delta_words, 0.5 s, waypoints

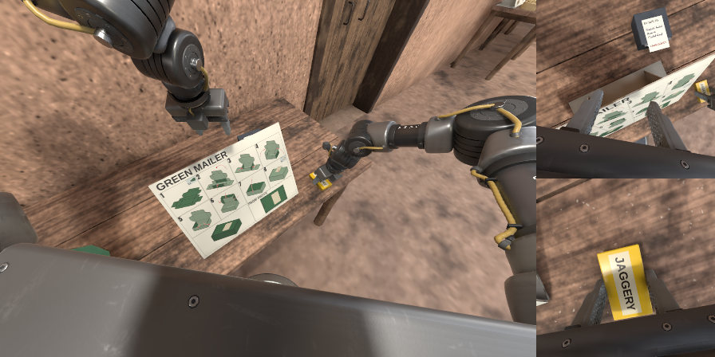R 223 632 440, -13 97 21, 87 0 49, 52. L -139 307 367, 1 93 36, 100 -1 -1, 60. Base. Head 8 55. Camera 650, 0 82 57, 100 0 0

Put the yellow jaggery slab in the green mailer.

R left 29 up 93 near 31 close 3 L right 0 B500500500 E499500
